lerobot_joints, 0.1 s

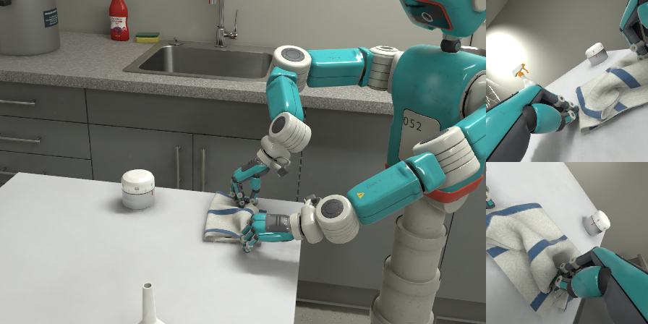R joints 98 28 -111 88 -125 73 -69, 446 -110 934, 7 11 -99, 79 -61 -1, 2, tips 11 23 82, 14 35 83, 3 36 83, -9 35 81, -19 36 73. L joints 89 10 -128 40 43 22 87, 514 -10 935, 19 -55 -81, -77 43 -47, 0, tips 9 -30 81, 15 -33 83, 2 -32 82, -9 -32 81, -18 -34 72. Torso joints 381. Camera 996 592 1452, -55 -71 -43, -80 60 4
{"right_j1.pos": 98.0, "right_j2.pos": 28.4, "right_j3.pos": -110.8, "right_j4.pos": 88.0, "right_j5.pos": -124.8, "right_j6.pos": 72.8, "right_j7.pos": -68.9, "right_grip.pos": 3, "right_thumb_x.pos": 10.8, "right_thumb_y.pos": 23.5, "right_thumb_z.pos": 82.4, "right_index_x.pos": 14.4, "right_index_y.pos": 34.8, "right_index_z.pos": 83.4, "right_middle_x.pos": 2.6, "right_middle_y.pos": 35.8, "right_middle_z.pos": 83.0, "right_ring_x.pos": -9.2, "right_ring_y.pos": 35.4, "right_ring_z.pos": 80.8, "right_little_x.pos": -19.4, "right_little_y.pos": 35.9, "right_little_z.pos": 73.1, "left_j1.pos": 88.6, "left_j2.pos": 9.6, "left_j3.pos": -128.4, "left_j4.pos": 40.5, "left_j5.pos": 42.7, "left_j6.pos": 22.5, "left_j7.pos": 87.5, "left_grip.pos": 0, "left_thumb_x.pos": 9.3, "left_thumb_y.pos": -29.9, "left_thumb_z.pos": 81.4, "left_index_x.pos": 14.9, "left_index_y.pos": -33.5, "left_index_z.pos": 83.1, "left_middle_x.pos": 2.2, "left_middle_y.pos": -32.0, "left_middle_z.pos": 82.5, "left_ring_x.pos": -8.6, "left_ring_y.pos": -32.1, "left_ring_z.pos": 80.6, "left_little_x.pos": -18.2, "left_little_y.pos": -33.7, "left_little_z.pos": 71.9, "t1.pos": 381.0}

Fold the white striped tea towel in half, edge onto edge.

{"right_j1.pos": 98.1, "right_j2.pos": 28.3, "right_j3.pos": -111.1, "right_j4.pos": 89.6, "right_j5.pos": -125.6, "right_j6.pos": 73.9, "right_j7.pos": -67.3, "right_grip.pos": 38, "right_thumb_x.pos": 9.8, "right_thumb_y.pos": 13.5, "right_thumb_z.pos": 82.4, "right_index_x.pos": 13.4, "right_index_y.pos": 48.8, "right_index_z.pos": 82.4, "right_middle_x.pos": 2.6, "right_middle_y.pos": 48.8, "right_middle_z.pos": 83.0, "right_ring_x.pos": -8.2, "right_ring_y.pos": 46.3, "right_ring_z.pos": 80.8, "right_little_x.pos": -18.4, "right_little_y.pos": 48.9, "right_little_z.pos": 72.1, "left_j1.pos": 88.7, "left_j2.pos": 9.7, "left_j3.pos": -128.4, "left_j4.pos": 40.5, "left_j5.pos": 42.7, "left_j6.pos": 22.4, "left_j7.pos": 87.4, "left_grip.pos": 0, "left_thumb_x.pos": 9.3, "left_thumb_y.pos": -33.9, "left_thumb_z.pos": 80.4, "left_index_x.pos": 13.7, "left_index_y.pos": -29.7, "left_index_z.pos": 81.9, "left_middle_x.pos": 2.7, "left_middle_y.pos": -31.0, "left_middle_z.pos": 81.9, "left_ring_x.pos": -8.6, "left_ring_y.pos": -32.2, "left_ring_z.pos": 80.6, "left_little_x.pos": -18.5, "left_little_y.pos": -33.8, "left_little_z.pos": 72.0, "t1.pos": 381.0}
